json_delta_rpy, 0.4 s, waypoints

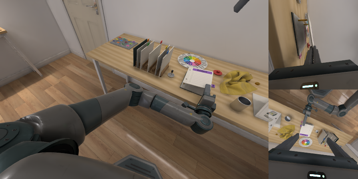R 555 -199 435, 27 18 -94, -3 98 18, 128. L 648 -248 64, 98 -21 0, 3 10 99, 3. Base. Head 19 49. Camera 129 23 510, 62 21 -76, 32 -95 0

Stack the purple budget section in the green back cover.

{"right": {"position": {"x": -0.1, "y": 0.1, "z": 0.1}, "rotation": {"roll": -0.1, "pitch": 0.0, "yaw": 0.0}}, "left": {"position": {"x": -0.7, "y": -1.4, "z": -6.6}, "rotation": {"roll": 0.2, "pitch": 0.0, "yaw": 0.1}, "grip": 0.00}, "base": {"forward": 0.3, "left": 0.0, "turn_left": 0.0}}
